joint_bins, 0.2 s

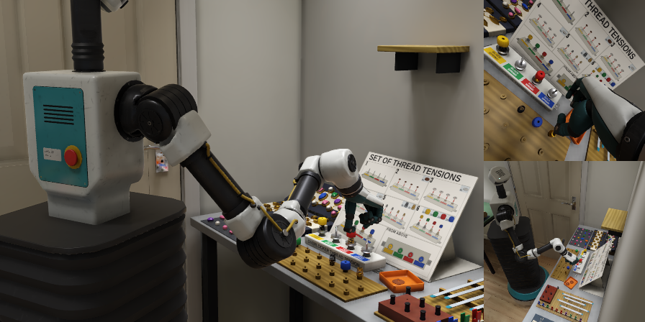R joints 14 32 101 18 -79 25, 499 -427 114, 1 0 -100, 94 -35 1, 22, tips 17 21 107, 17 72 108, 7 44 74, -10 40 66, -22 39 59. Torso joints 422. Base. Camera -954 -917 617, 85 49 -20, 50 -87 -1

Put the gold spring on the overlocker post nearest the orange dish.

128 128 128 128 128 128 121 129 115 141 129 143 140 126 139 156 128 128 128 128 128 128 128 128 128 128
